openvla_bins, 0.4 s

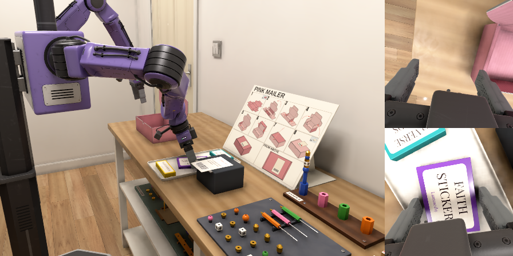R 1 116 1139, 33 88 33, 14 29 -95, 94. L -276 -155 1606, 15 92 37, 47 26 -84, 94. Base. Camera 474, 0 -95 -30

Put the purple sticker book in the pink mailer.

128 128 128 128 128 128 234 128 128 128 128 128 128 255 128 128 128
